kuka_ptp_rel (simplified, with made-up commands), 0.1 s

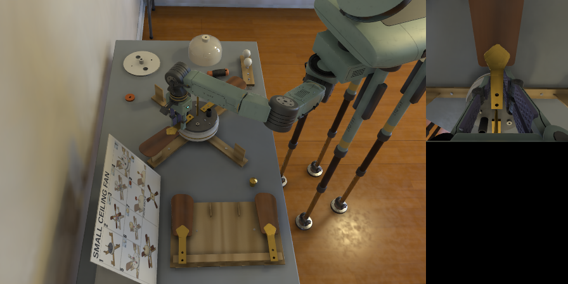R joints -37 111 91 89 69 90 -77, 764 -91 898, 0 0 -100, 42 -91 0, 23. Torso joints 585. Base. Camera 1072 824 2042, -27 -54 -79, -92 39 5

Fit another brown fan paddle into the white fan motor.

PTP_REL {A1 -0.18, A2 -0.10, A3 0.06, A4 0.28, A5 0.10, A6 -0.15, A7 -0.07}
GRIP(11.3)
